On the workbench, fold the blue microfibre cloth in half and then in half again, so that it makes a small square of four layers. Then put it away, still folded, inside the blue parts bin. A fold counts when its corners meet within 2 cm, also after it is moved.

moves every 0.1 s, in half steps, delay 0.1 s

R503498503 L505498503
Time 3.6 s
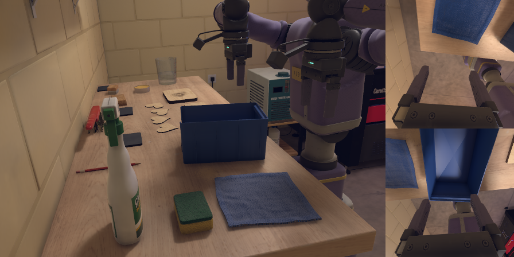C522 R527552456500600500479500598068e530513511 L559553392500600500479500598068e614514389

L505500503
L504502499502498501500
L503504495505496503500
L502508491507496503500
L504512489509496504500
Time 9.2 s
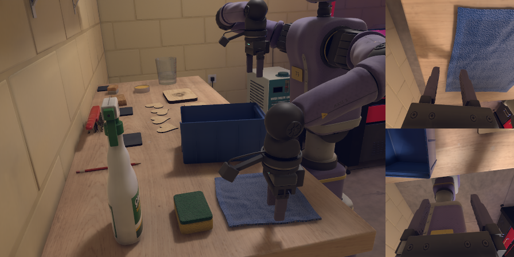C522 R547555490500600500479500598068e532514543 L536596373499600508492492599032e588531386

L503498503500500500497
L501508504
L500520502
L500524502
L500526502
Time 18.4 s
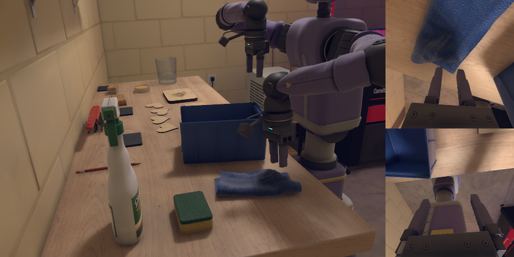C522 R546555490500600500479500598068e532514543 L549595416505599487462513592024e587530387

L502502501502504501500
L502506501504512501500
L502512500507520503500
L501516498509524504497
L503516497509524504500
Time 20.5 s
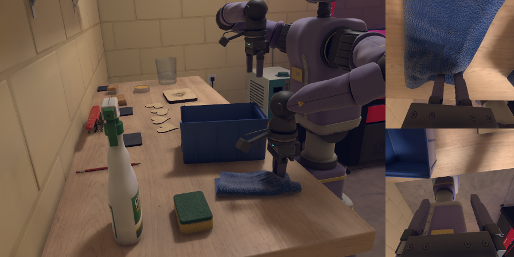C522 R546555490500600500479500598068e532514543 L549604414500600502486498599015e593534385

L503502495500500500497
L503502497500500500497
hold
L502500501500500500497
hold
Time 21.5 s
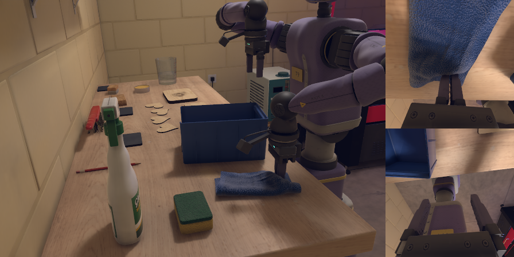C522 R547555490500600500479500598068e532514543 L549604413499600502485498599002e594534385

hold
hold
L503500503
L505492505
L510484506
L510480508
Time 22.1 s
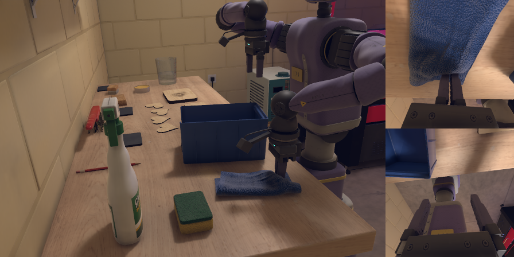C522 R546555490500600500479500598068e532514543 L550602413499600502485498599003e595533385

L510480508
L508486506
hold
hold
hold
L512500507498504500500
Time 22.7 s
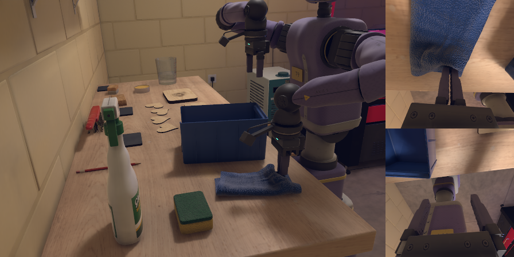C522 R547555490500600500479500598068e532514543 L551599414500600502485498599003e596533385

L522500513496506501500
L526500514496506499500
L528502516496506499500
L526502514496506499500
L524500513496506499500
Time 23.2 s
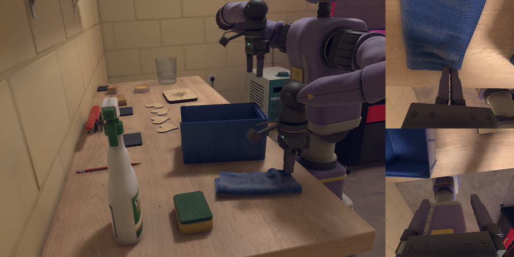C522 R547555490500600500479500598068e532514543 L556600416499600499490501599003e598534385

L514500509
hold
hold
hold
L499502502496500499500
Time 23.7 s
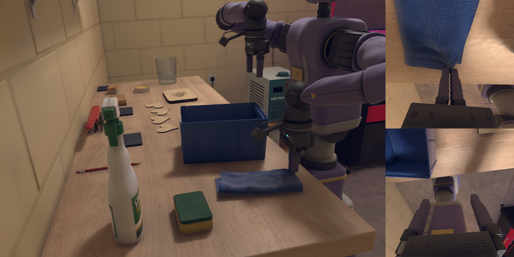C522 R546555490500600500479500598068e532514543 L559600418500600497492503600003e599534385

L495504503492500500500
L493504504492500500500
L495504503494500499515
hold
hold
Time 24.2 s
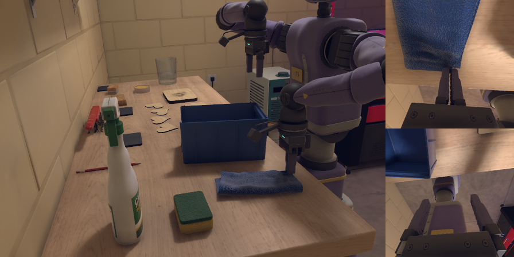C522 R546555490500600500479500598068e532514543 L557602418501600492492508599008e594534385

hold
L500498502500500500511
hold
hold
hold
L501482506
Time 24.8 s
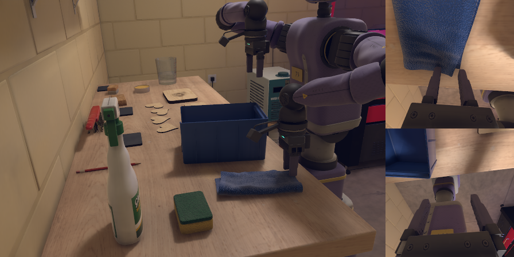C522 R546555490500600500479500598068e532514543 L557602418501600492492508599029e594534385

L500462510500498500500
L488450509500488500500
L474450504501476496500
L467462499501470494500
L465474498501466496500
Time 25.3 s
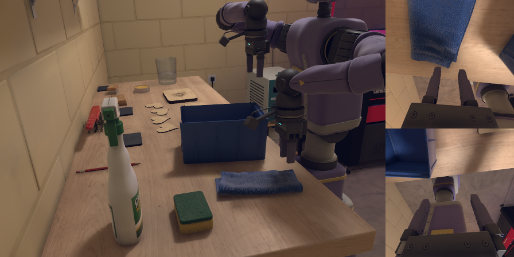C522 R547555490500600500479500598068e532514543 L554592419503600492483508598029e592531385

L464482496503464495500
L466484494503464493500
L466486494501464494500
L466486496501464496500
L466486496501464496500
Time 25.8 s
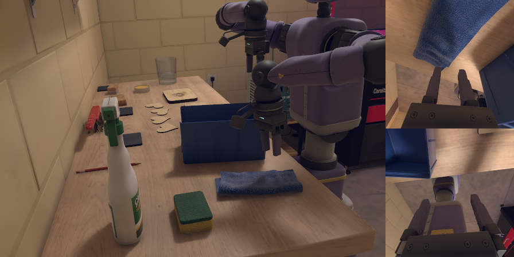C522 R547555490500600500479500598068e532514543 L543587417512599497449509586029e582528388

L464486494503464495500
L464488494503464495500
L466490494501464494500
L466494496501464494500e465492518
L466496496501464496500
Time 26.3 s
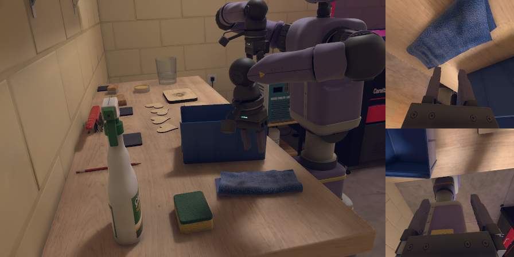C522 R546555490500600500479500598068e532514543 L533584415517598503425511566029e576527391

L464496494501464496500
L466498494503466495500
L466500496501466496500
L466504496501464496500
L466512496501464496500
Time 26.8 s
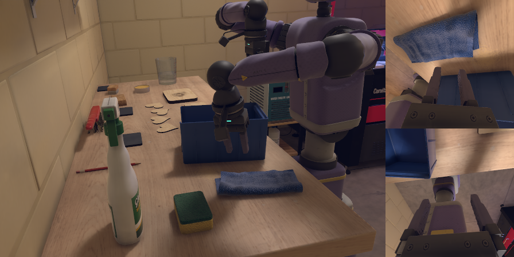C522 R546555490500600500479500598068e532513543 L522584413520597512407515534029e566528397

L466522494501464494500
L466534496501466494500
L470542497501470496500
L479538497501476498500
L487526499500484500500
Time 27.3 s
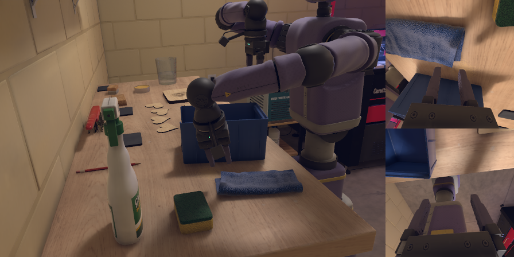C522 R546555490500600500479500598068e532513543 L512592411521596521402521504029e557535405

L496512501498492500500
hold
hold
hold
hold
L507498503
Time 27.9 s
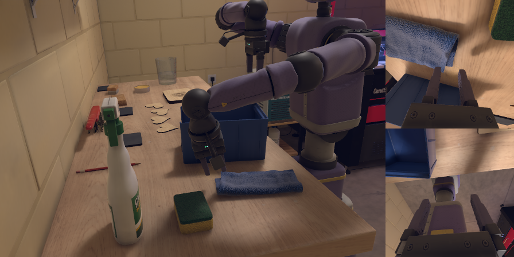C522 R546555490500600500479500598068e532513543 L510595411520596521402521498029e556536407

hold
hold
hold
L509496502500506502500
L511496502500514502500
L513494503499522504500
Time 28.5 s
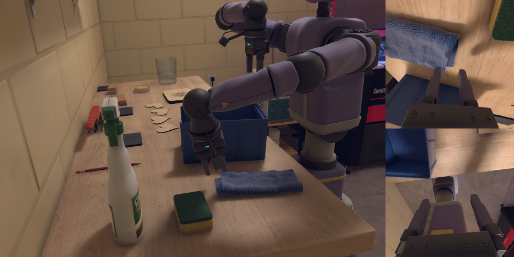C522 R546555490500600500479500598068e532513543 L511595411520596521402520501029e557536405

L515492505499528506500
L517492502499532506500
L517492502497534507497e504490493
L517492502497536507500e503484495
L517492502499536506500e505488495
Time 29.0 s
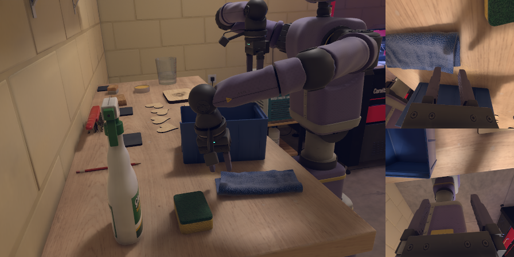C522 R547555490500600500479500598068e532514543 L514594411519597515405515526029e560533402

L517494502499536506500e508498492
L519494504497534507500e512498489
L520494506497534507500
L520496506499536504500
L520496508499534504500
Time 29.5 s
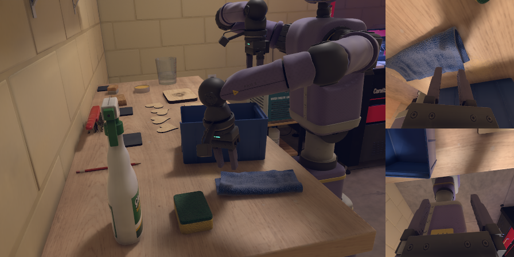C522 R546555490500600500479500598068e532514543 L518592411517598507418510557026e565531398

L523496509499534506500
L525500511499534506500
L526502513497536507500
L526502514497536507500
L528502514499534506500
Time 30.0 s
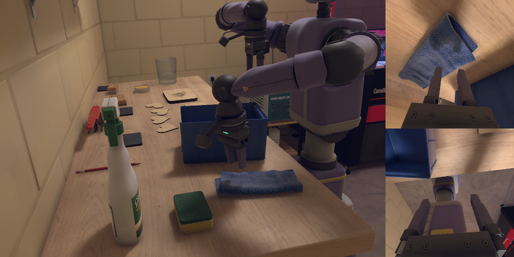C522 R547555490500600500479500598068e532514543 L525592413512599500444506583026e571530394

L528504516499534506500
L528504516499534506500e511494493
L529504518499534506500
L529504518497534507500
L528504516497534505500
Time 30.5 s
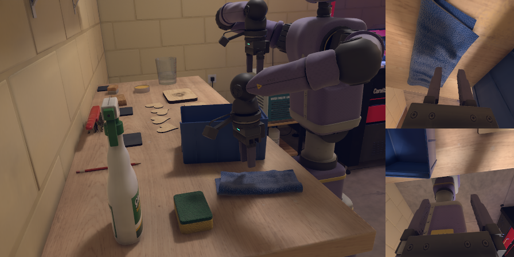C522 R547555490500600500479500598068e532514543 L532594417505600497474504596026e576529391

L526504514499530504500
L519502512501522504500
L514500509500516502500
hold
hold
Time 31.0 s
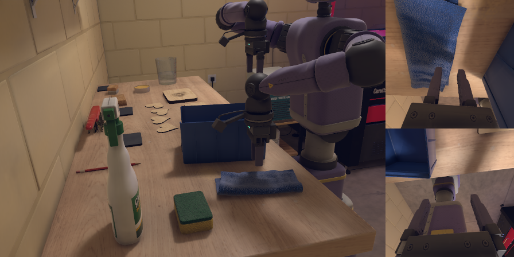C522 R547555490500600500479500598068e532514543 L537595420500600496496504600026e579530389

hold
hold
hold
L500500502
hold
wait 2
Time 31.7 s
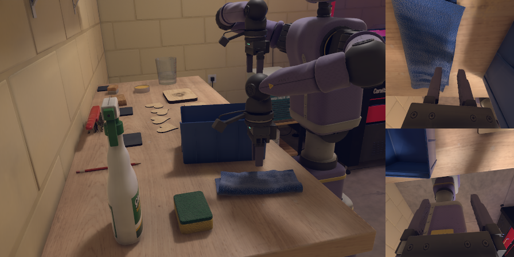C522 R546555490500600500479500598068e532514543 L537595420500600496496504600026e579530389

L500510502
L500520502502500501500
L503524503
L503524503502500500500
L501524504502500500500
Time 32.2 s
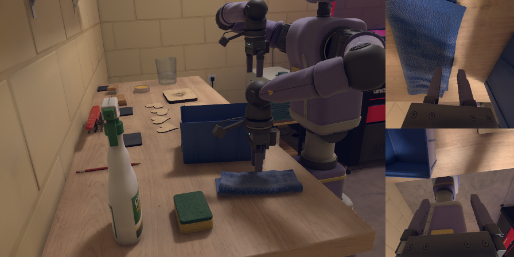C522 R547555490500600500479500598068e532514543 L537601420500600497496503600026e578532390

L501520504502500501497
L502512500
L501502498502500500497
L503500497500500500497
L503500495500500500497
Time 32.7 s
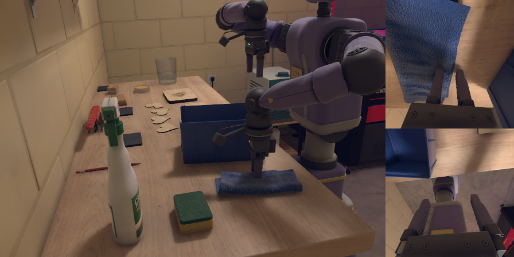C522 R547555490500600500479500598068e532514543 L537603420500600499496501600020e578534390

L503500495500500500497
L501500496500500500497
L501500496500500500497
L503500495500500500497
L503500497500500500497
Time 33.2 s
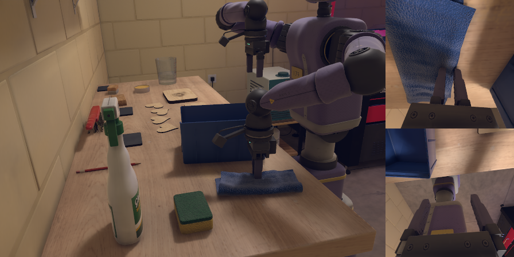C522 R547555490500600500479500598068e532514543 L537603418500600499496501600012e579534389

L502500500500500500497
hold
L503498503500500500497
hold
hold
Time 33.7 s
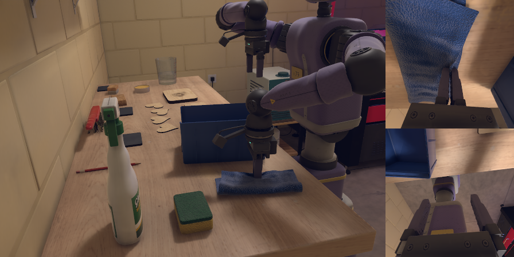C522 R547555490500600500479500598068e532514543 L537603418500600499496501600003e579534389

hold
hold
L502500501500500500507
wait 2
L502492501
L502480500
L501472496
L501470496
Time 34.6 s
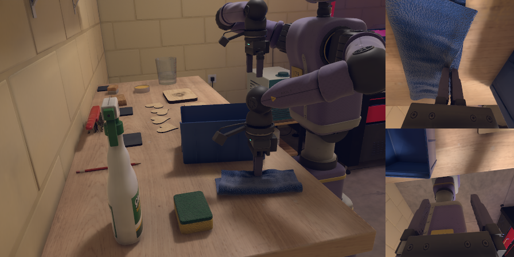C522 R546555490500600500479500598068e532514543 L537601417500600499496501600003e580533389

L501476498
hold
hold
hold
L504486493
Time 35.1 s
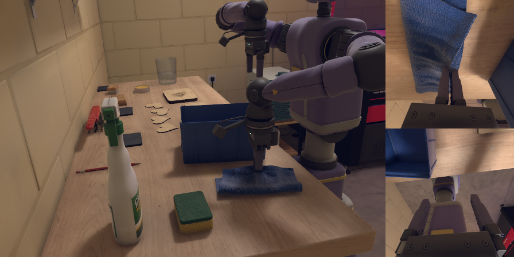C522 R546555490500600500479500598068e532514543 L537597417500600499496501600003e582532388

L504472481500498502500
L505462468502496501500
L505456458502496500500
L503458450504496499500
L503468444504496499500
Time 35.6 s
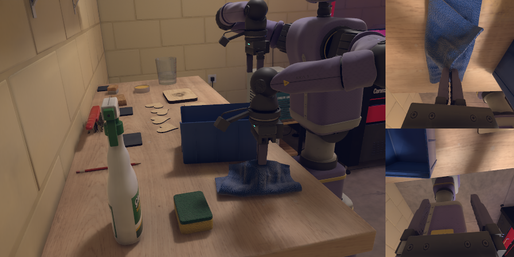C522 R547555490500600500479500598068e532514543 L537588408500600501494499600003e588530386

L502482440504496501500
L502496438504496501500
L502512440502496501500
L501522444502496501500
L502522456e492500500
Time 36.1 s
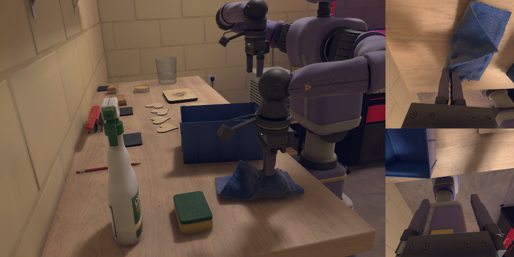C522 R547555490500600500479500598068e532514543 L537587391499600506490493599003e593531385

L501518471500498500500
L501508485
L501502498500500500500
hold
L503498503
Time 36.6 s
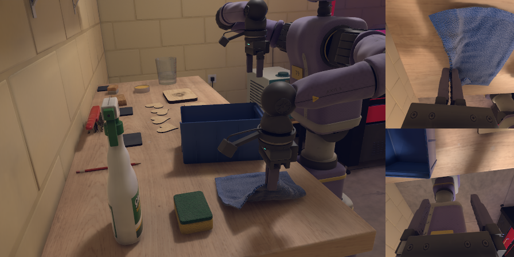C522 R547555490500600500479500598068e532513543 L537590385499600508489492599003e593531385

hold
hold
hold
hold
hold
